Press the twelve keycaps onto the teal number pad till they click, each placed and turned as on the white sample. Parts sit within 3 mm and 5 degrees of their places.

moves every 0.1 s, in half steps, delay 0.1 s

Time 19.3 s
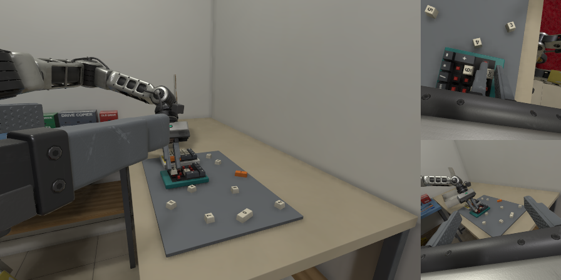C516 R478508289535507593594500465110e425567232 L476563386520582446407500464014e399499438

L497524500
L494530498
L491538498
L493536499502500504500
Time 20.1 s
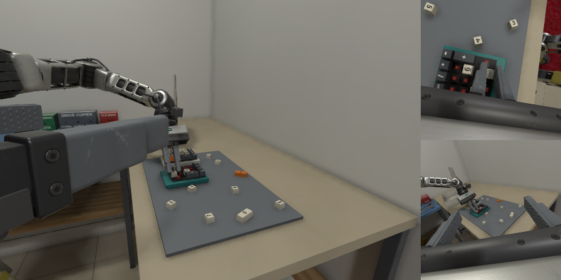C516 R478508289535507593594500465110e425568232 L477564386521581446407500464014e399500439

hold
hold
L500498500500500500516
hold
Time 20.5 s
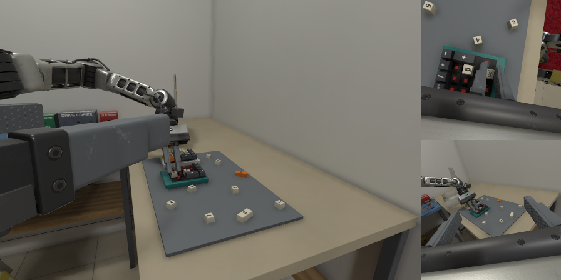C516 R478508289535507593594500465110e425567232 L477564386521582446407501464031e399500439

hold
hold
L502494489500494500500
L505482467501482501500
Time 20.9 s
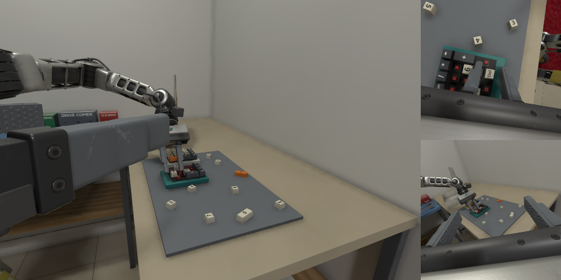C516 R478508289535507593594500465110e425567232 L477563385522582447407500462030e399500439

L507480447503472503500
L510492434503464503500
L513502426501458501500
L512508423501456501500
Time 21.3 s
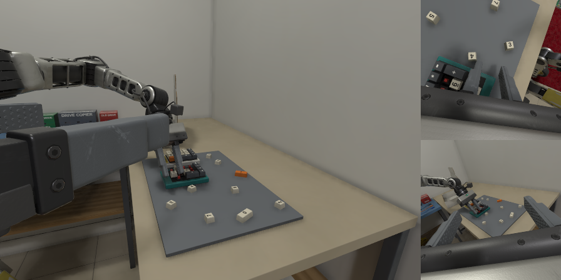C516 R478508289535507593594500465110e425567232 L479561371533583456420500440030e404498438

L511518424501458501500e568504480
Re504500498 L510528431501460501500e571522477
L507532456499472501500
L506530478499486501500
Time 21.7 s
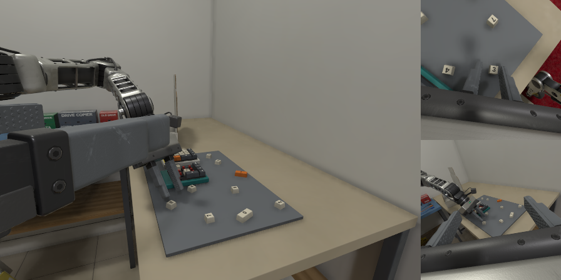C516 R478508289535507593594500465110e425568232 L480566357543584467438500421030e418501433

L502518494500494500500
L500506500
hold
hold
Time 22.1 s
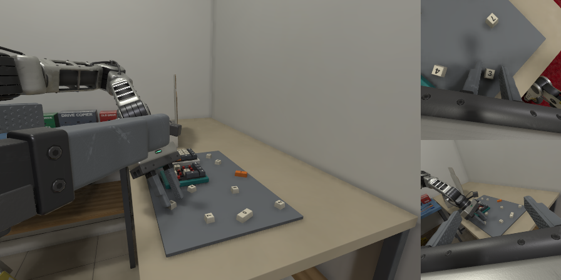C516 R478508289535507593594500465110e425568232 L481569357543584468440500420030e419502432

L500500500500500500482
hold
hold
hold
L500496503500498500500
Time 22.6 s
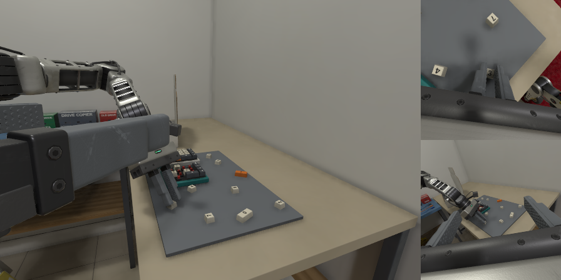C516 R478508289535507593594500465110e425568232 L481569357544584468440500420015e419502432

L501474514500490500500
L503452530500474500500
L505452555500450500500
L505464579500430500500
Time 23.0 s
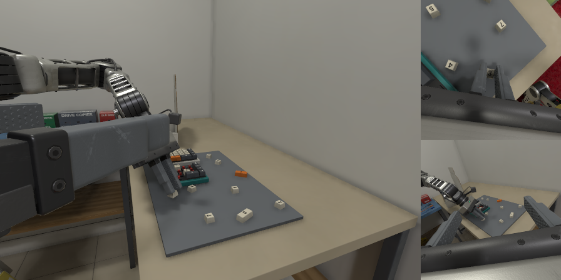C516 R478508289535507593594500465110e425568232 L481561363549584477458500409015e415500434

L505476590500422500500
L505488590500422500500e485494505
L504498583500428500500
L503502572500438500500
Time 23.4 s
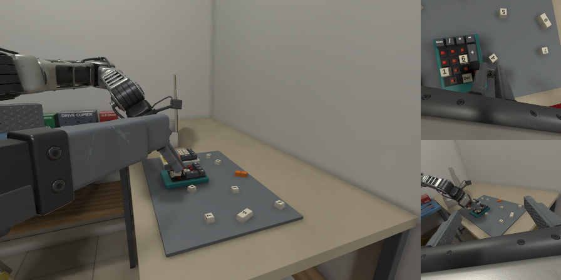C516 R478508289535507593594500465110e425568232 L482558382554584507513500401015e410499436

L500510551500454500500
L501514533501472501500
L501510514501488501500
L500504503500496500500
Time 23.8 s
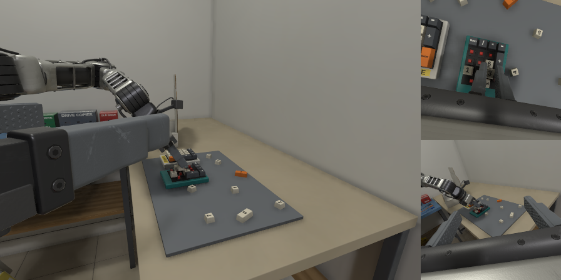C516 R478508289535507593594500465110e425568232 L483560390550584520536500407015e411500436

hold
hold
L497504500500500500493
L496508499500502500493
L497512500500502500493
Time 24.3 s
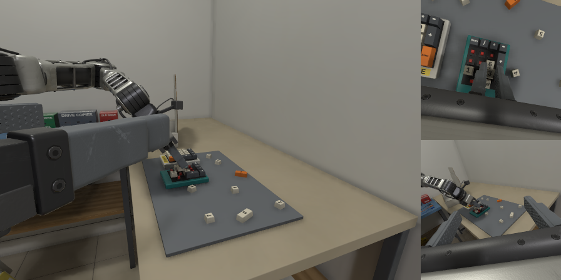C516 R478508289535507593594500465110e425568232 L482560390550584520537500407014e411501436

L500518500
L499522499
L496526499
L493528499
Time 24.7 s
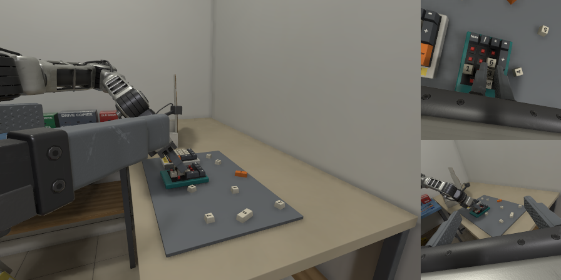C516 R478508289535507593594500465110e425568232 L482563390552583520536500407014e411502436

L491536498
L491532498
L493526499
L496512499
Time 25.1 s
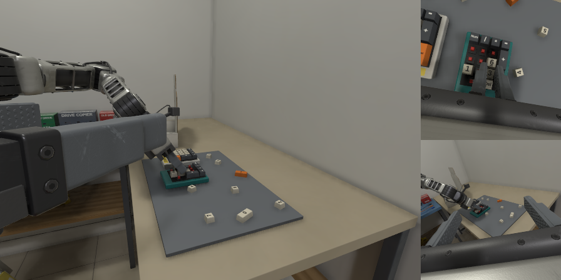C516 R478508289535507593594500465110e425568232 L482564390554582521536500407014e411502436

L500500500
L500498500
hold
hold
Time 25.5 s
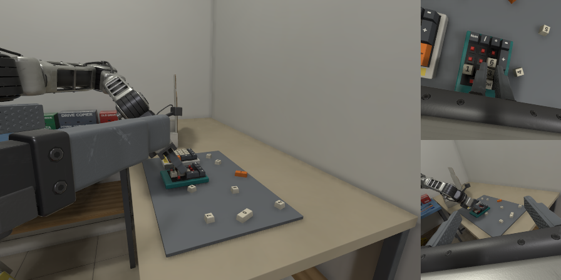C516 R478508289535507593594500465110e426568232 L482564390551584519536500407014e411502436

L500496500500500500516
hold
hold
hold
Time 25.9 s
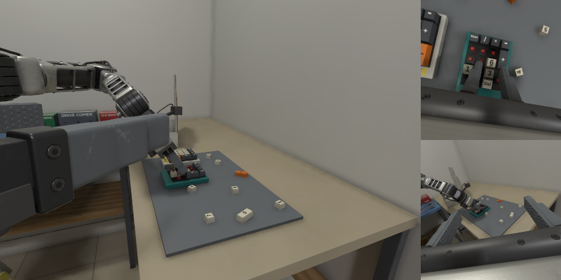C516 R478508289535507593594500465110e425568232 L482563390551584519536500407030e411502436

L501498499
L516486491500510500500
L540472479501524499500e515482495
L573474463501542496500e532480488
Re499500501 L598482450501558496500
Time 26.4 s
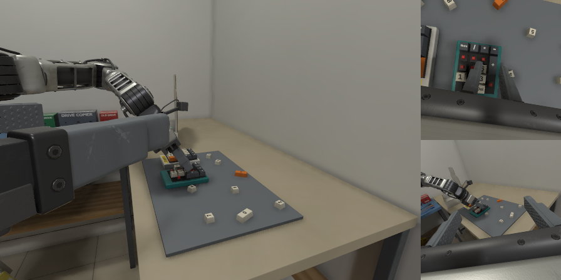C516 R478508289535507593594500465110e426568232 L491559386554583511519500402030e415499434

L609490444500566497500
L608494441500568494500
L604500443500566494500
L602504446497562495500
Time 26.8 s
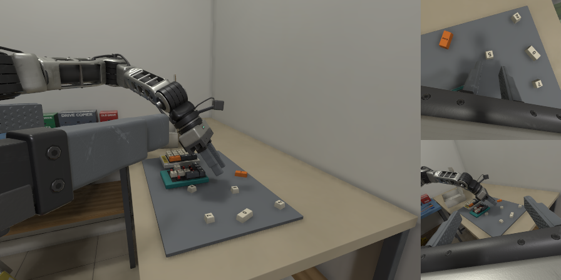C516 R478508289535507593594500465110e425568232 L516558372554582480465500406030e429498427

L597508447497560495500
L593514452498558496500
L585518455498552496500
L571528462497544497500
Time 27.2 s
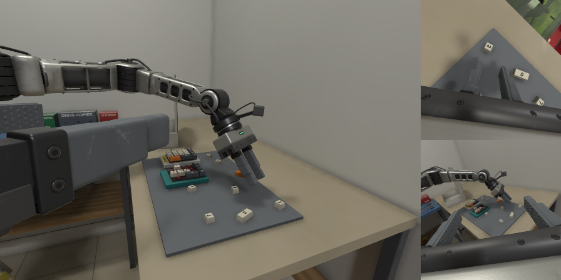C516 R478508289535507593594500465110e425568232 L534560363545580461434500425030e444504414

L559536467497538497500
L538540478497526497500
L518536489499514499500
L505522497
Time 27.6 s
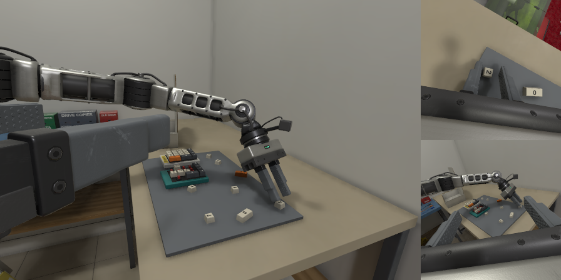C516 R478508289535507593594500465110e425568232 L543567358537579451420500440030e453513400

hold
hold
hold
L499500501500500500482
hold
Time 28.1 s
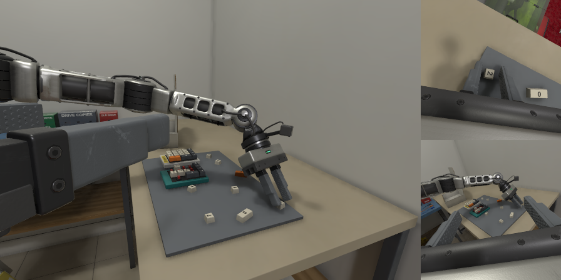C516 R478508289535507593594500465110e425568232 L543568358537579451420500440015e453513400

L500500500
hold
L500496500500498500500
L492478506500486500500
L482458514501472499500
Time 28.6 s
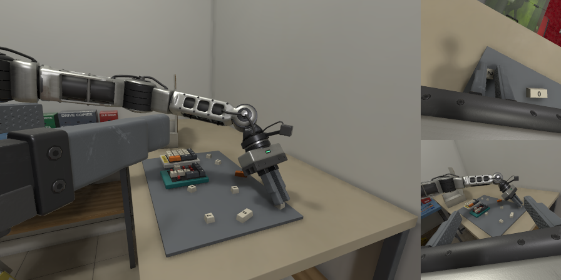C516 R478508289535507593594500465110e425568232 L543568358538579451421500439015e452512402

L471458520501460499500e464440562
L463472523500450500500
L459480525499446501500
L459486522497446503500e469456532
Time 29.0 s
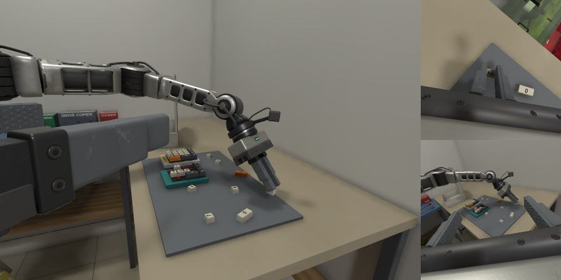C516 R478508289535507593594500465110e425568232 L536560363552579467445501417015e444499414

L459490522499446501500e475482526
L459492525499444501500
L454488531499434499500
L447490536500426500500
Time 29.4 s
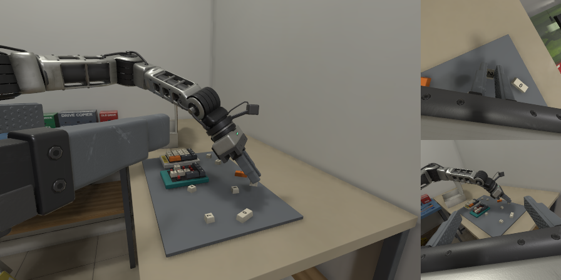C516 R478508289535507593594500465110e425568232 L527558368560579489483500402015e439495419

L443492537500420500500
L441494539500418500500e511492488
L439496539500418500500
L436498539500418500500
